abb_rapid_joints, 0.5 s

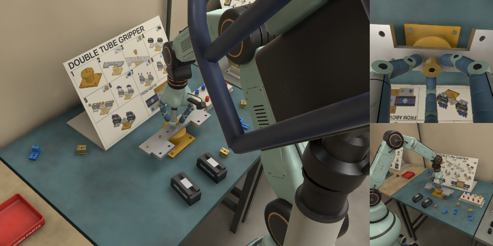R joints 24 28 99 4 46 -88, 451 -207 95, -1 0 -100, 48 88 0, 33, tips 0 -25 147, 21 12 146, -22 12 147. Torso joints 273. Base. Camera -33 484 889, 39 -61 -69, -79 -60 8
MoveAbsJ [24.0,28.3,98.7,4.4,46.4,-88.1], vmax, fine, tool0;
g_MoveTo 33.3;
Set_thumb [0.0,-24.6,146.5];
Set_index [21.1,12.1,146.4];
Set_middle [-22.0,12.2,147.2];
Set_torso [273.3];
Set_base [0.0,0.0,0.0];

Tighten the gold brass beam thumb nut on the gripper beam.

MoveAbsJ [23.9,28.3,98.7,4.1,46.4,-149.8], vmax, fine, tool0;
g_MoveTo 33.1;
Set_thumb [0.0,-24.7,146.5];
Set_index [20.7,11.9,146.3];
Set_middle [-22.6,12.0,147.1];
Set_base [-0.1,-0.1,0.0];
